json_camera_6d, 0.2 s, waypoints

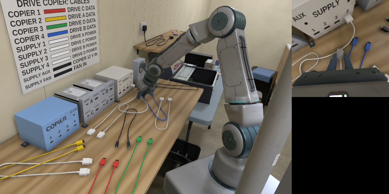R -26 -5 1113, -34 59 73, 79 -25 57, 22. Base. Camera 548, 6 -88 -47
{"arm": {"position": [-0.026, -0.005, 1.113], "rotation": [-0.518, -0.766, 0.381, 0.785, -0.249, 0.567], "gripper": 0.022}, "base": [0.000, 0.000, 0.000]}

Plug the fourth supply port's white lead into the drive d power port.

{"arm": {"position": [-0.021, 0.000, 1.084], "rotation": [-0.515, -0.767, 0.382, 0.787, -0.247, 0.565], "gripper": 0.000}, "base": [0.000, 0.000, 0.000]}
